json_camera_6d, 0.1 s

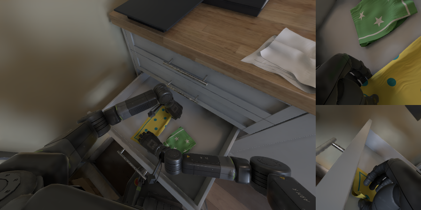R -67 207 636, -20 25 95, -74 -67 2, 26, tips 15 26 124, 21 67 125, 4 68 125, -12 67 121, -27 70 109. L 76 51 706, -9 13 99, -78 -62 1, 26, tips 15 -26 124, 21 -68 126, 4 -68 125, -12 -68 121, -27 -70 109. Base. Head 14 46. Camera 1154, -7 -46 -88
{"right": {"position": [-0.067, 0.207, 0.636], "rotation": [-0.640, 0.698, -0.321, -0.742, -0.670, 0.024], "gripper": 0.026, "thumb": [0.015, 0.026, 0.124], "index": [0.021, 0.067, 0.125], "middle": [0.004, 0.068, 0.125], "ring": [-0.012, 0.067, 0.121], "little": [-0.027, 0.070, 0.109]}, "left": {"position": [0.076, 0.051, 0.706], "rotation": [-0.617, 0.771, -0.157, -0.782, -0.623, 0.009], "gripper": 0.026, "thumb": [0.015, -0.026, 0.124], "index": [0.021, -0.068, 0.126], "middle": [0.004, -0.068, 0.125], "ring": [-0.012, -0.068, 0.121], "little": [-0.027, -0.070, 0.109]}, "base": [0.000, 0.000, 0.000], "head": [0.244, 0.804]}

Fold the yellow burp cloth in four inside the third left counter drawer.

{"right": {"position": [-0.063, 0.210, 0.634], "rotation": [-0.640, 0.698, -0.321, -0.742, -0.670, 0.024], "gripper": 0.026, "thumb": [0.015, 0.026, 0.124], "index": [0.021, 0.068, 0.125], "middle": [0.004, 0.068, 0.125], "ring": [-0.012, 0.067, 0.121], "little": [-0.028, 0.069, 0.109]}, "left": {"position": [0.078, 0.053, 0.705], "rotation": [-0.617, 0.771, -0.157, -0.782, -0.623, 0.009], "gripper": 0.026, "thumb": [0.015, -0.026, 0.124], "index": [0.021, -0.068, 0.126], "middle": [0.004, -0.068, 0.125], "ring": [-0.013, -0.068, 0.122], "little": [-0.027, -0.069, 0.109]}, "base": [0.000, 0.000, 0.000], "head": [0.244, 0.804]}
